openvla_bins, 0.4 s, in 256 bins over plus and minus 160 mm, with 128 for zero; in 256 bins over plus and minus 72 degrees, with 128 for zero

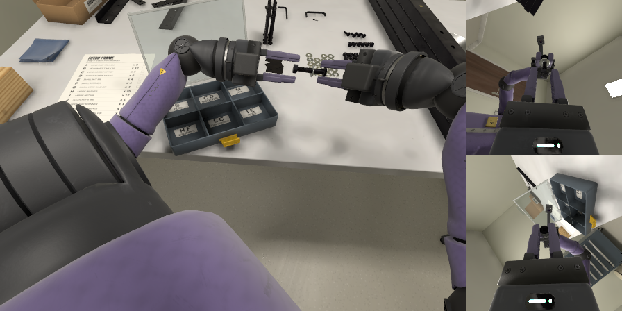R 154 -135 366, -53 -39 75, -10 91 40, 14. L 95 -145 375, 98 16 -9, 11 -90 -42, 22. Camera 403, 0 -53 -85

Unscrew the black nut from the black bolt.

128 128 128 128 128 128 0 128 127 128 215 143 120 82
